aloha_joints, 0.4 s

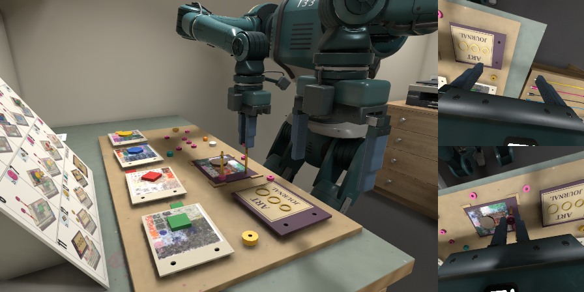R joints 93 -10 -104 88 -86 76 -83, 336 134 901, 1 -1 -100, 0 100 -1, 17. L joints 91 85 -95 116 -91 87 -149, 366 399 946, 0 0 -100, 0 100 0, 110. Torso joints 395. Base. Camera 664 649 1097, -42 -85 -32, -90 45 -1
[1.593, 1.479, -1.650, 2.018, -1.594, 1.518, -2.600, 1.00, 1.632, -0.178, -1.819, 1.535, -1.505, 1.323, -1.448, 0.16, 0.395, 0.000, 0.000, 0.000]

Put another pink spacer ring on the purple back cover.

[1.593, 1.479, -1.650, 2.018, -1.593, 1.517, -2.601, 1.00, 1.573, -0.194, -1.874, 1.505, -1.553, 1.275, -1.449, 0.10, 0.395, 0.000, 0.000, 0.000]
